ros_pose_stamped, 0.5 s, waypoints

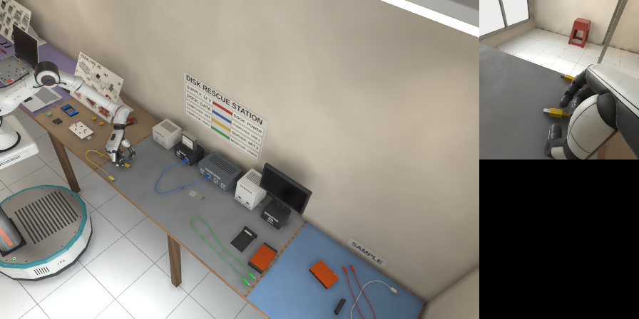R 530 -386 15, 13 -46 -88, -97 -26 -1, 21, tips 24 37 155, 24 97 157, 9 62 105, -14 57 94, -30 55 85. Base. Camera -49 -1676 1550, 53 43 -73, 71 -69 11
pose: {position: {x: 0.5299, y: -0.3859, z: 0.0149}, orientation: {x: 0.769, y: -0.590, z: 0.196, w: 0.146}}
gripper: {position: 0.0213}
thumb: {thumb_x: 0.0241, thumb_y: 0.0368, thumb_z: 0.1550}
index: {index_x: 0.0237, index_y: 0.0967, index_z: 0.1569}
middle: {middle_x: 0.0086, middle_y: 0.0620, middle_z: 0.1052}
ring: {ring_x: -0.0140, ring_y: 0.0569, ring_z: 0.0940}
little: {little_x: -0.0302, little_y: 0.0552, little_z: 0.0846}
base: {forward: 0.0000, left: 0.0000, turn_left: 0.000}

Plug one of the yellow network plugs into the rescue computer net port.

pose: {position: {x: 0.5283, y: -0.3871, z: 0.0154}, orientation: {x: 0.784, y: -0.570, z: 0.182, w: 0.167}}
gripper: {position: 0.0071}
thumb: {thumb_x: 0.0241, thumb_y: 0.0452, thumb_z: 0.1550}
index: {index_x: 0.0247, index_y: 0.0877, index_z: 0.1569}
middle: {middle_x: 0.0087, middle_y: 0.0617, middle_z: 0.1047}
ring: {ring_x: -0.0140, ring_y: 0.0572, ring_z: 0.0932}
little: {little_x: -0.0298, little_y: 0.0552, little_z: 0.0845}
base: {forward: 0.0000, left: 0.0001, turn_left: 0.000}
